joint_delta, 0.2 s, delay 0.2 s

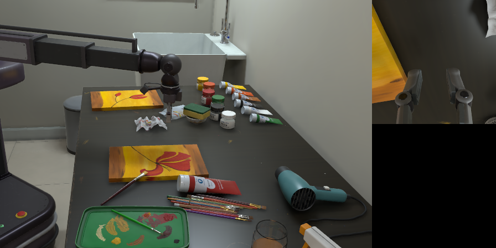R joints -21 171 174 0 -90 -12, 822 290 91, 0 0 -100, -54 84 0, 26. Torso joints 536. Camera 1590 -787 666, -49 77 -41, 83 56 5

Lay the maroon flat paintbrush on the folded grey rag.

R567498497496501289500
